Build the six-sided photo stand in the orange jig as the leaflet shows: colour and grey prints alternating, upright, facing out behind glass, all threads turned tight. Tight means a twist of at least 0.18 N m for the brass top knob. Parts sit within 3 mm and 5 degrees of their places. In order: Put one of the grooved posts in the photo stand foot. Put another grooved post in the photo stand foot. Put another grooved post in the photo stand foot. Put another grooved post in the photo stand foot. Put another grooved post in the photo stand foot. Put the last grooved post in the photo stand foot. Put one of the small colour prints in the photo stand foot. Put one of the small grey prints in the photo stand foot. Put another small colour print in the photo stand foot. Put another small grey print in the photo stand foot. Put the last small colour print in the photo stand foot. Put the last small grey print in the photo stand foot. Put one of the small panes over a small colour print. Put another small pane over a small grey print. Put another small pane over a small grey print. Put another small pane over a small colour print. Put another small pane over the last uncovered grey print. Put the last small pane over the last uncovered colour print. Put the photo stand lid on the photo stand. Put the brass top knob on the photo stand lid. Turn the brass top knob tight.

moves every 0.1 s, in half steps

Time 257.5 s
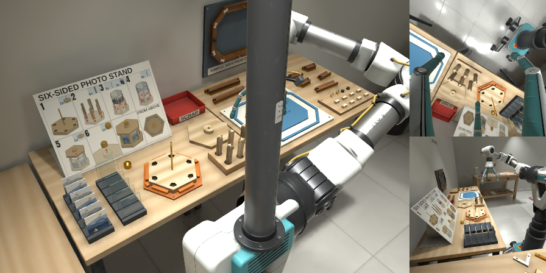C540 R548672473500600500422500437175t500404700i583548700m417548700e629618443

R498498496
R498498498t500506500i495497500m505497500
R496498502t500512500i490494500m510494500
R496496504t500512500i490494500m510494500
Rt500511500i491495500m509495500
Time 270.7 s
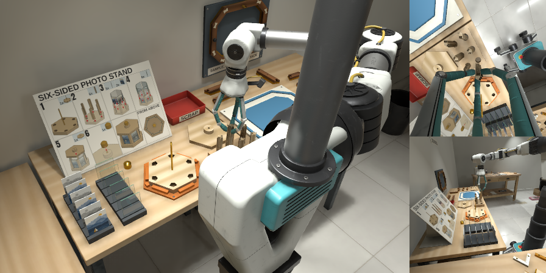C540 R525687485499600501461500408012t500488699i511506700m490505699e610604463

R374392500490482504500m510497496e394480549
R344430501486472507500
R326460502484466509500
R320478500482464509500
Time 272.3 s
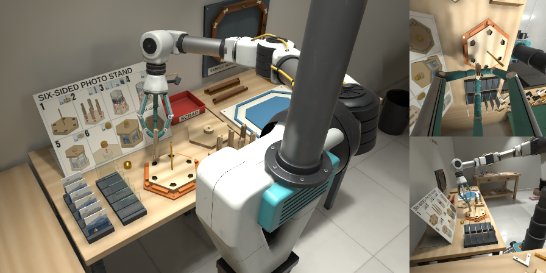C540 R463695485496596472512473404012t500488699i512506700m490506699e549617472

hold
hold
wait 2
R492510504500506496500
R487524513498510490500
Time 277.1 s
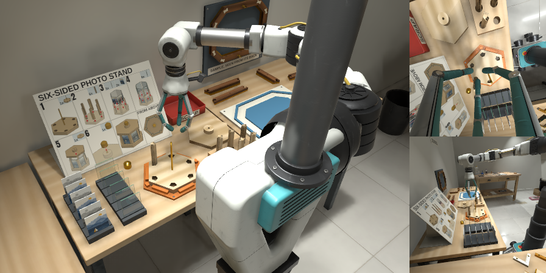C540 R485690489501600499481499402026t500481699i517509700m484510699e572609474

R662532535502534500500
R647532529502530500500
R625532526500526500500
R595532518500518500500
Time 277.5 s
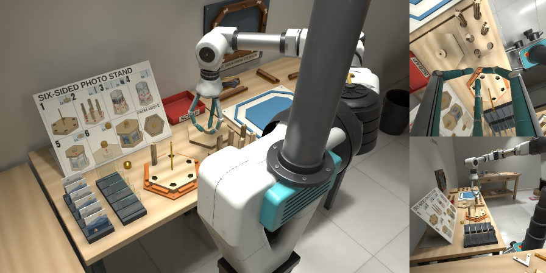C540 R509695494500600500465500406026t500481699i517509700m484510699e594608470

R565530513500512500500
R536522504
hold
hold
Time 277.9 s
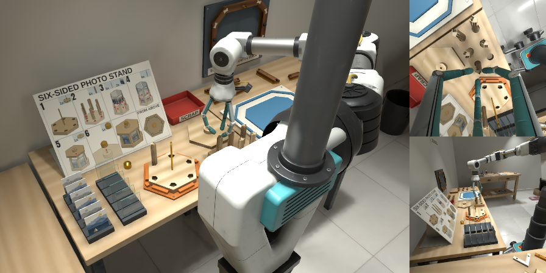C540 R518700496500600500460500408026t500481699i517509700m484510699e600609467

hold
hold
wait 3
R500516496500498500500
R500534496500496500500
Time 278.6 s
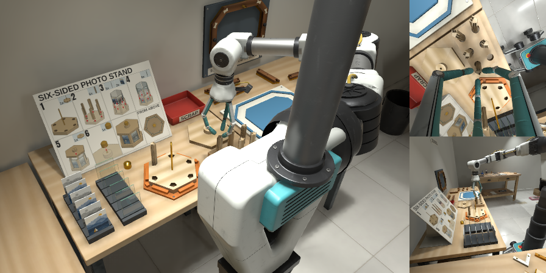C540 R518700496500600500460500408026t500481699i517509700m484510699e600609467

R500546496500494500500
R500544496t500503500i497498500m502499500
R500532496t500505500i495497500m504498500
R502518496502498500500i495497500
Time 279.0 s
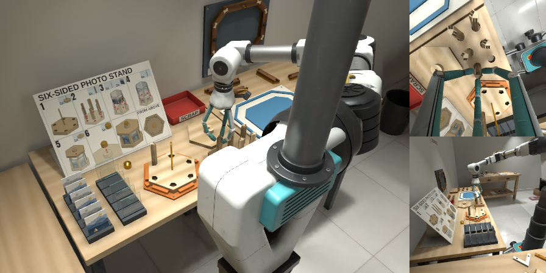C540 R518707496500600500462500407023t500483699i515509700m485509699e599612467

Rt500505500i495497500m504498500
Rt500505500i495497500m504498500
Rt500499500i499500499m499500500
Rt500503498i493496497m505497498
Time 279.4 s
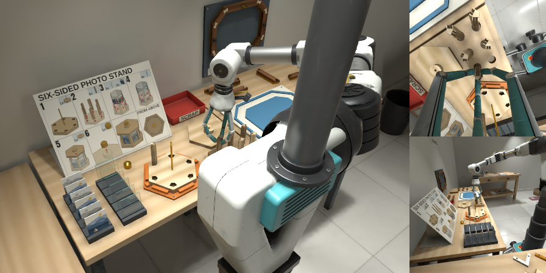C540 R518708496500600500463500407016t500486700i512507700m487507700e599612467

Rt500508497i488493495m510494496
Rt500509497m511495496
R500482496i489493496
R500456496t500507498
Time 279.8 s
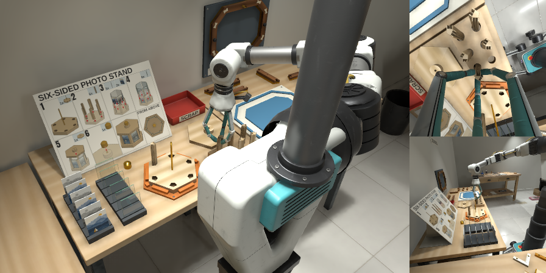C540 R518708496500600500463500407012t500488699i511507700m489506699e599612467

R494420496
R484386497m509497497
R458380494496506502500e482464511
R417400490490520506500
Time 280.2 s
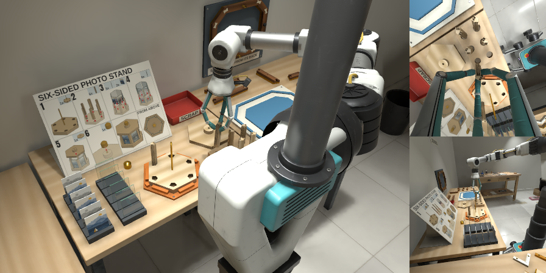C540 R514692495499600500462499408012t500488699i511507700m489506699e600608468

R383442487485540513500
R361486486479560521500
R361518486477570527500
R375532486479570529500
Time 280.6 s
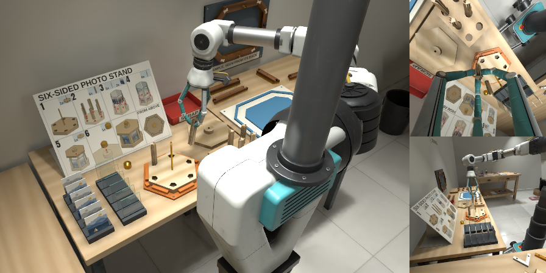C540 R493689493487599491436485424012t500488699i511507700m489506699e588609471

R399534489485556525500i489492495
R425532489491540518500
R450526492495524512500
R472516493
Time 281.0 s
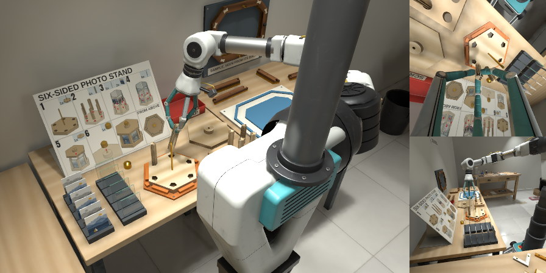C540 R480694492475596489423474441012t500488699i511506700m489506699e582614472

hold
hold
hold
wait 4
R504510506498498500500i489492495m509498497
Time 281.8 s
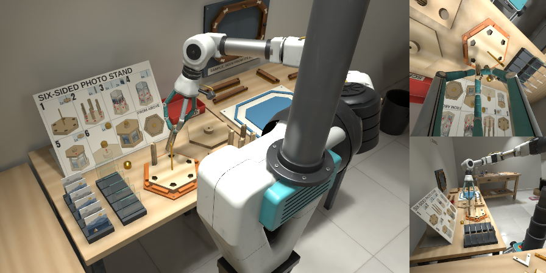C540 R479695492474596490423473442012t500488699i511506700m489506699e582615472

R507522514496496498500
R509534518
R507538514
R504536506500498500500
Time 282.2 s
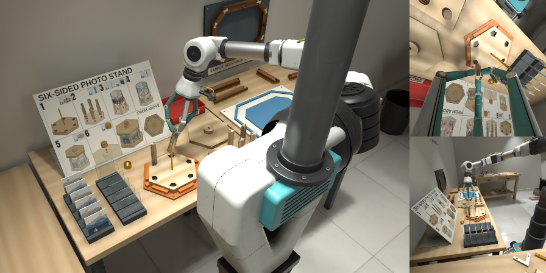C540 R481700495475596487424473441012t500488699i512506700m490507699e581617471

R502528502
R500518500
R502508502
R504502502
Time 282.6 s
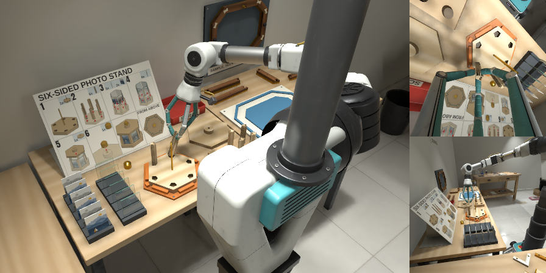C540 R481704495475596487424472441012t500488699i512506700m490507699e580619471

R506498500
R502496496504500494500
R492494492505500486500i488493495m508496497
R477494487509500476500
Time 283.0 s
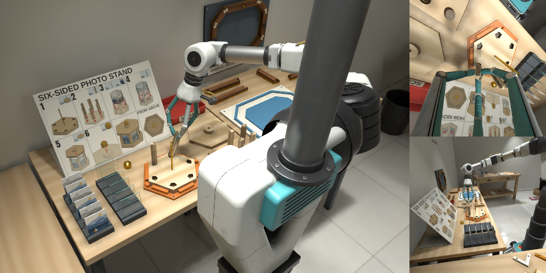C540 R482704496476596488424474441012t500488699i512506700m490507698e579618471

R467496485513500469500
R463500482514500465500
R465502482514500465500
R473506485511500473500
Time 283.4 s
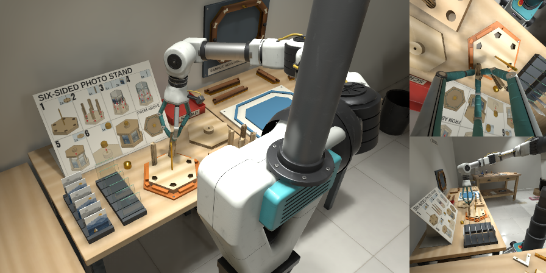C540 R477704494494600494421492440012t500488699i511506700m490507698e566616473

R481508489
R492512494
R496510496502500498500
R500508496
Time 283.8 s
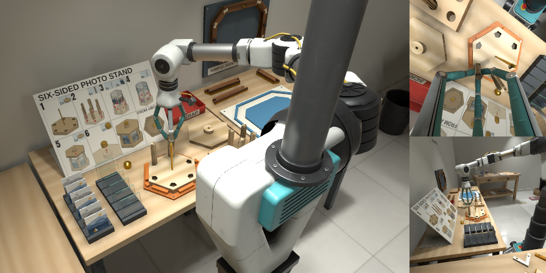C540 R475706493501600497420499439012t500488699i511506700m490507699e559616473

hold
hold
hold
hold
R500498498t500505499i491495497m505497499
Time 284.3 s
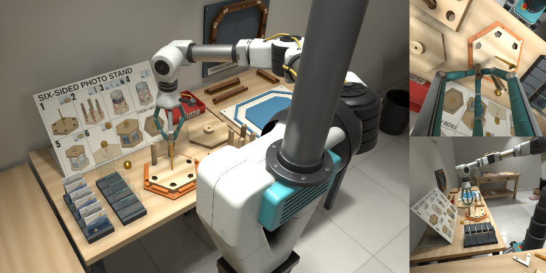C540 R475707493501600497420499439012t500488699i511506699m490507698e559616473

R500496498t500502500i497498499m502499500
Rt500499500i501500500m500501500
Rt500499500i501500500m499501500
Rt500498500i501501500
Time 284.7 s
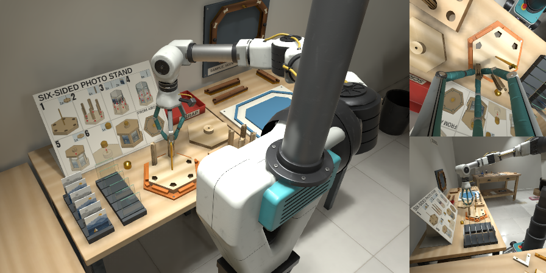C540 R475707493501600497420499439016t500487699i513507700m488508699e559616473

Rt500497500i502501500m498501500
Rt500496500i503502500m497502500
Ri503502500
R500490496t500498500m498501500
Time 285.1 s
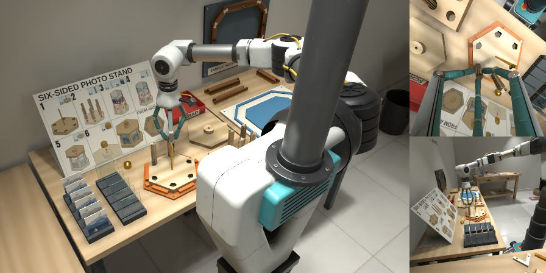C540 R475707493501600497420499439023t500483699i516509700m485509699e559616473

R500464498t500498500m498500500
R504432500
R526398505500496500500e536450508
R557388511500482500500
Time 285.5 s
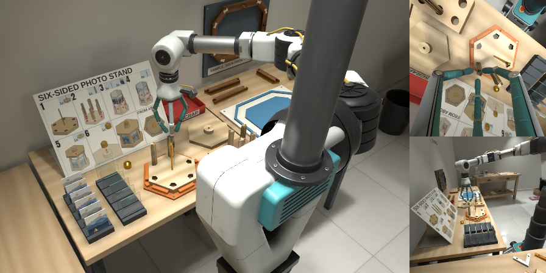C540 R477697494501600498421499439025t500481699i517510700m484509699e561612474

R599416520502446500500
R629458524502408500500
R641496528502380502500
R641516526500366502500
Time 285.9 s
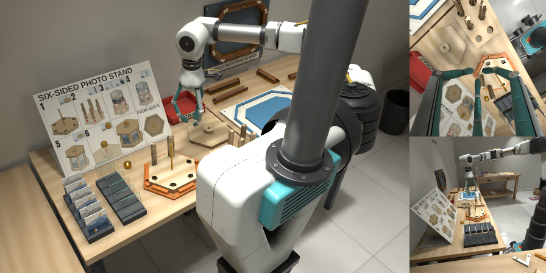C540 R496690498501600499458500409025t500481699i517510700m484509699e578606474

R639526524500360502500
R635528524500360500500
R629530522502370502500
R617532521502386500500
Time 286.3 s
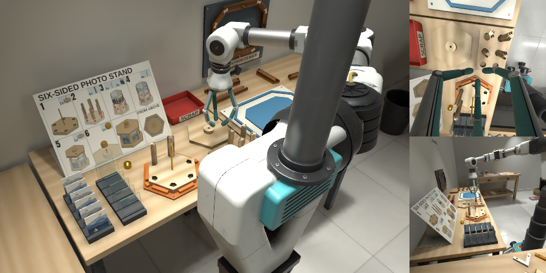C540 R518695502500600500530500405025t500481699i517510700m484509699e596606469

R595534516500414500500
R566532509500442500500
R536522504500468500500
hold
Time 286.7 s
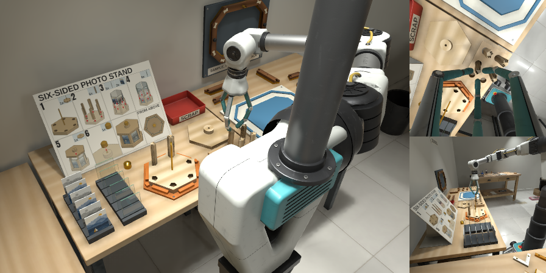C540 R528699504500600500558500418025t500481699i517510700m484509699e606607465

R506502498
hold
hold
hold
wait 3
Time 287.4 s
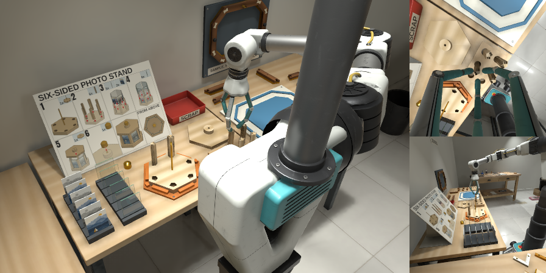C540 R529700504500600500559500420025t500481699i517510700m484509699e606607465

R498516496500502500500
R498534496500504500500e494506502
R498546496500506500500
R498544496t500502500i497498499m502499500
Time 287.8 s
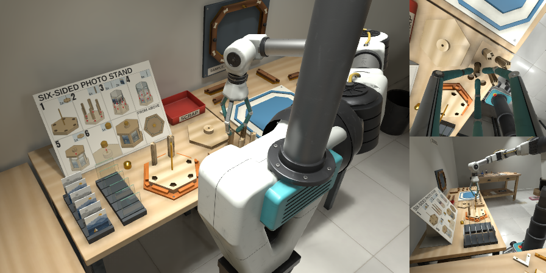C540 R529704504500600500558500419025t500481699i517510700m484509699e605608465

R500532496t500504500i495497499m504498500
R500518496t500504500i495497500
Rt500504500i496498500m504498500
Rt500504500i496498500m504498500
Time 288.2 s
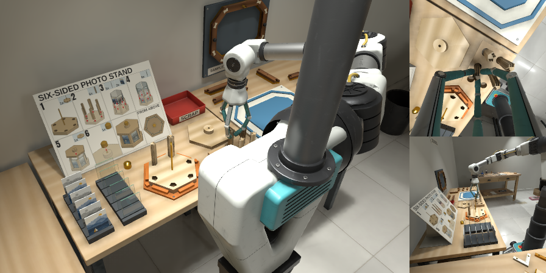C540 R529709504500600500557500418015t500486699i511507700m488507699e604609465

Rt500501500i500499500
Rt500502499i497498499m502498499
Rt500506498i492495497m507495497
Rt500509497i489494495m509494496
R500480498i490494496
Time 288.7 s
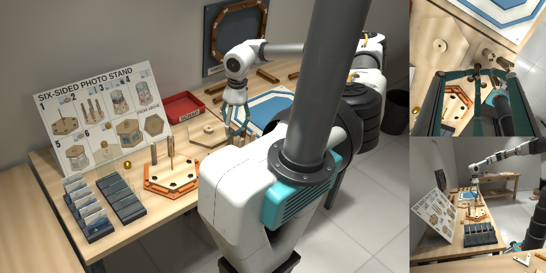C540 R529709504500600500557500418012t500486699i509506699m490506699e604609465

R500450498
R489414486500502500500i492493497
R470384467500504502500
R443388439498510504500
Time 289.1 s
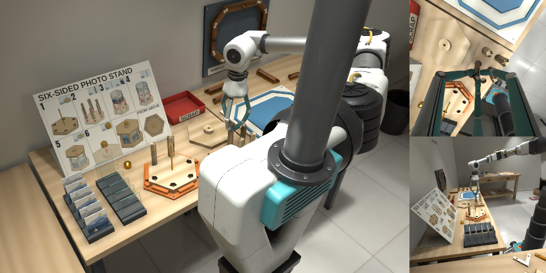C540 R527699503499600500556500417012t500487699i509506699m490506699e606606465

R416418412496522510500
R395458389495532516500e482500509
R384492375495540522500e478510509
R380508369495544526500e470512511
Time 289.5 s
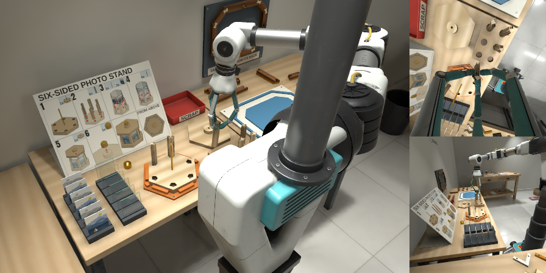C540 R512689488492600499544503410012t500487699i509506699m490506699e603605466

R380516367495548528500
R384516371497546526500i493492497m508494497
R395516383497540524500
R411518402499530518500
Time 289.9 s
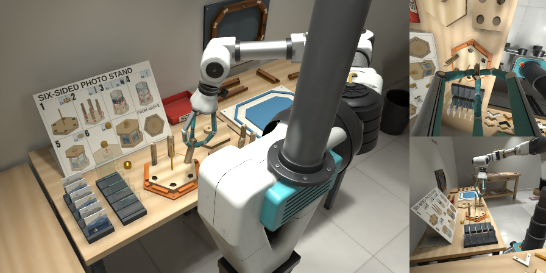C540 R493692469478598502520506402012t500487699i510506699m490506699e596608469

R433520425499520514500
R456518448500512508500
hold
hold
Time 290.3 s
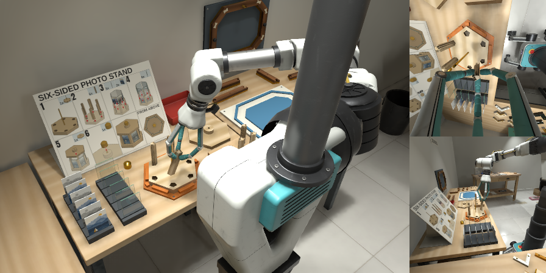C540 R484695459473596504511507401012t500487699i510506699m490506699e589611471

R498500494
hold
hold
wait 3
R505510488502500500500
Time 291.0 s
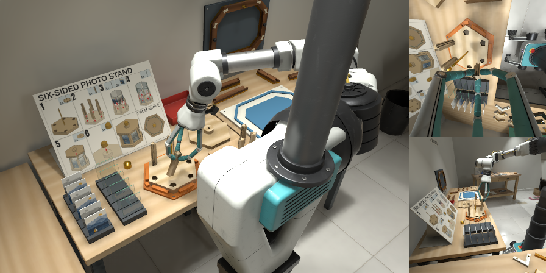C540 R483695459473596504511507401012t500487699i510506699m490506699e589612471

R509524480504500498500m507493497
R511536477
R509538482504498498500
R505534488
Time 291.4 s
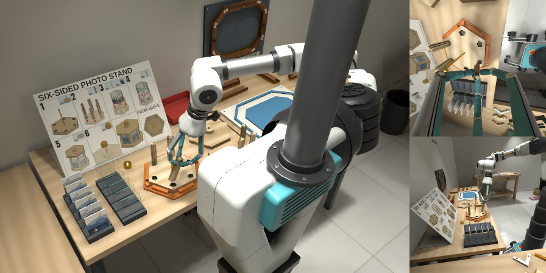C540 R484700456474596506511509401012t500486699i510506699m490506699e589613470

R504528492
R502518494
R504510494
R506504494
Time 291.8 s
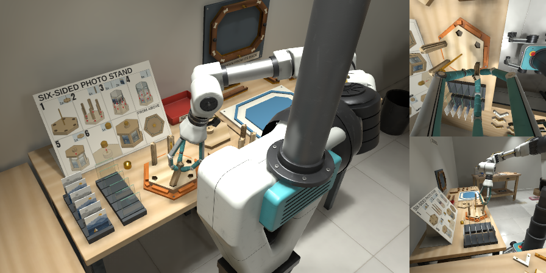C540 R485704456474596506511509401012t500486699i510506699m490506699e588615470

R508500496
R500496498500500494500e490494502
R490496500497500486500e464492510
R476494501497500474500
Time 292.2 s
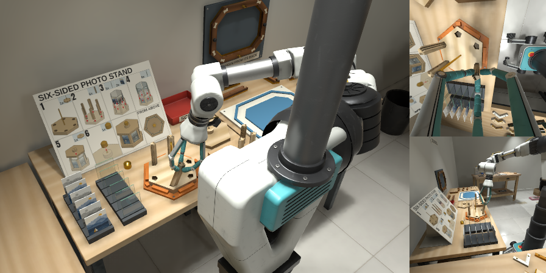C540 R486704455476597506512509401012t500486699i510506699m490506699e587615471

R466498504496500466500
R460498502494500462500
R460502502494500464500
R470506501497500474500
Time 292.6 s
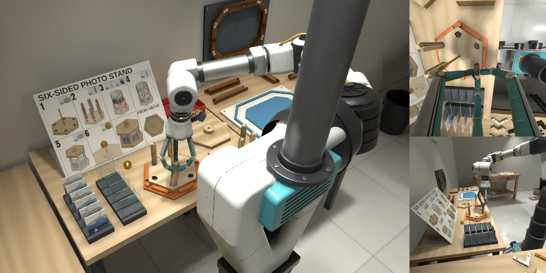C540 R481704456494600502513503401012t500486699i510506699m490506699e570615473

R482510501499500484500
R492512500
R496510498i493492496m506494497
hold
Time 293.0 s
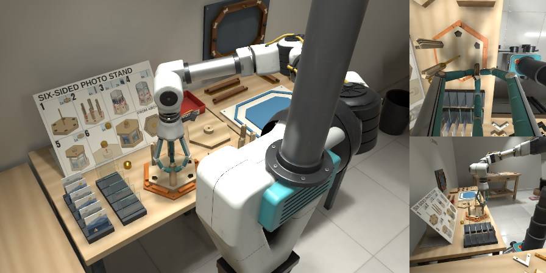C540 R479706457501600502513502401012t500486699i510505699m490506699e563616473

hold
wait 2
Rt500504499i496496499m503497499
Rt500501500i500500501m500500501
Rt500499500i501500500m499500500
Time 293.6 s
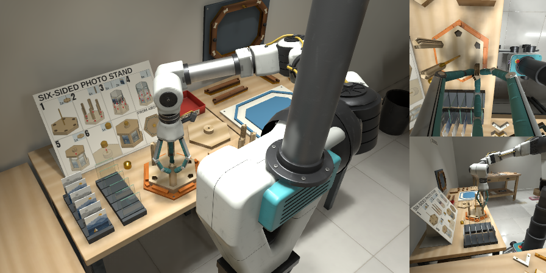C540 R479707457501600502513502401013t500486699i510506700m489506699e563616473

Rt500498500i501501500m499501500
R500498498t500498500i502501499m498501499
Rt500498500i503501500m497501500
Rt500497500i504502500m496502500
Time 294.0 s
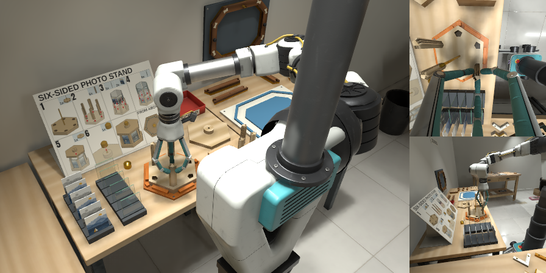C540 R479707457501600502513502401019t500483699i513507699m487507699e563616473

Rt500498500i504502500
R500490496m498502500
R500464496m499501500
R502434498500496500500i501501500
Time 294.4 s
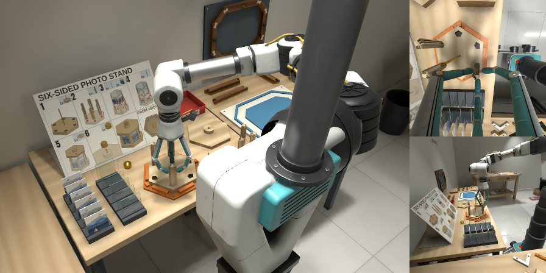C540 R479704457501600502513502401025t500481699i516509699m484509699e563615473

R518400509500488500500
R543386524500482500500
R578404546498476500500
R611438567498472500500
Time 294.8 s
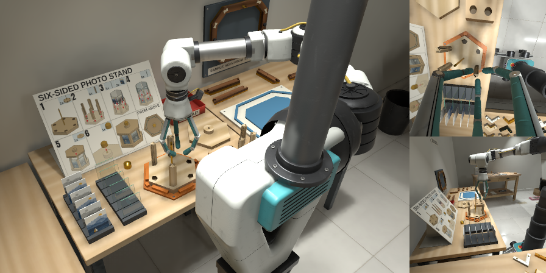C540 R486689461501600502522502403025t500481699i517510699m484509699e571608474

R632474580498468500500e649470479
R642498588498466500500
R642510588498466500500
R642516588500466500500
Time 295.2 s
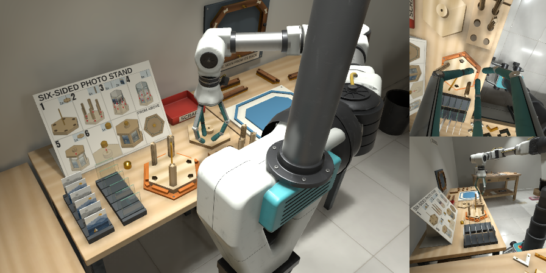C540 R506688473500600501538501407025t500481699i517510699m484509699e594604470

R642520588500466500500
R638522586500468500500
R626528576500472500500
R603538563500478500500
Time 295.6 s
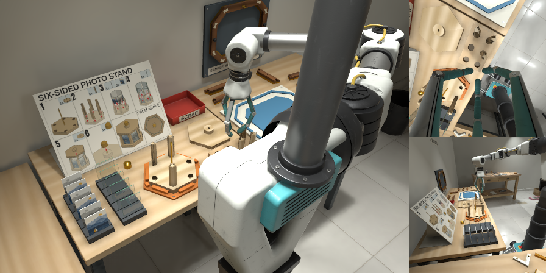C540 R530692489499600500555500416025t500481699i517510699m484509699e612604462

R568546541500484498500
R537548522
R514534507
R504518500502498500500
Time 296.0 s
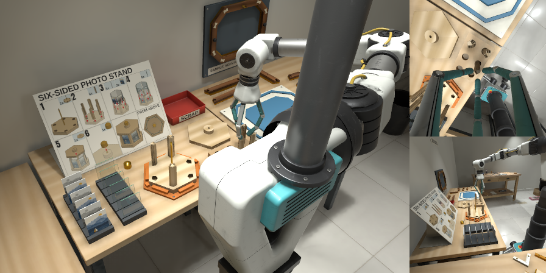C540 R537699493500600500559500419025t500481699i517510699m484509699e616605460

hold
hold
hold
hold
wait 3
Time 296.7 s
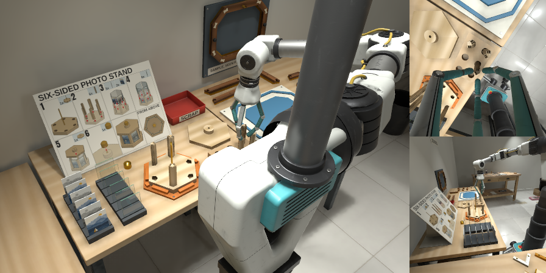C540 R537700493500600500559500419025t500481699i517510699m484509699e616605459

R500516498500502500500e496498502
R498534498500504500500
R498546498
R498546496500504500500t500503500i498499500m501499500
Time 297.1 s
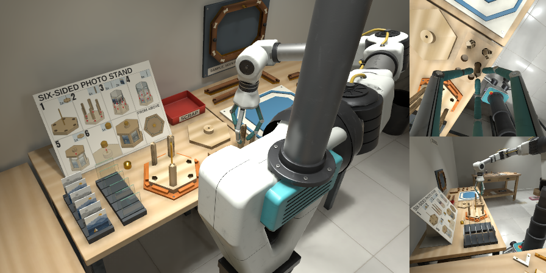C540 R537705493500600500558500418025t500481699i517510699m484509699e615605460

R500532496t500505500i496498500m503498500
R502518496t500505500
Rt500505500i496498500m503498500
Rt500505500i496498500m503498500
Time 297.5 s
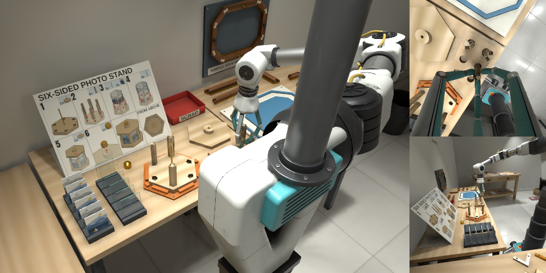C540 R537709493500600500557500418016t500487700i513508699m487507699e614606460

Rt500500499i496498500m503498500
Rt500503499i497497499m504498499
Rt500508497i492494496m509495496
Rt500510497i492494496m509495496
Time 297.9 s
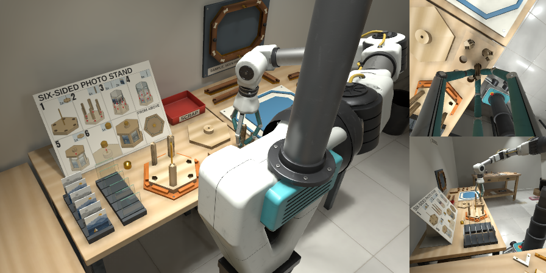C540 R537709493500600500557500418013t500488699i511507699m489507699e614606460

R498482496500498500500
R498452496500492502500m506494497
R496412498498474504500
R494374498496446508500t500508498
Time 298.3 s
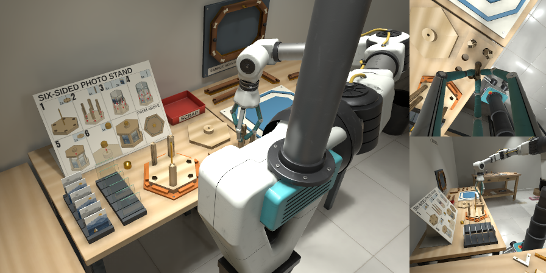C540 R536703493499600500560500420012t500488699i511507699m489507698e616605460

R472360495492418510500
R434368493489396513500
R391406489485382513500e418492548
R357454488480376511500
